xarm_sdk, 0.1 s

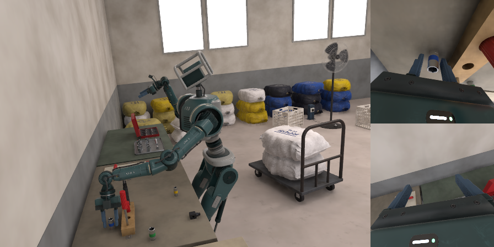R 366 -483 463, 90 -15 -40, -14 -99 5, 110. L 597 466 27, 2 31 -95, -100 9 0, 42. Base. Camera 416 1596 747, -17 -95 -25, -98 20 -9
right.set_servo_cartesian([366.0, -482.9, 462.8, 172.7, -66.2, -1.1])
right.set_gripper_position(850)
left.set_servo_cartesian([597.0, 466.3, 26.8, 179.7, 18.0, -95.5])
left.set_gripper_position(323)
base.move(0.0, 0.0, 0.0)

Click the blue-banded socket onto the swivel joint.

right.set_servo_cartesian([365.9, -482.8, 462.8, 172.7, -66.2, -1.1])
left.set_gripper_position(14)
base.move(-0.2, 0.0, 0.0)
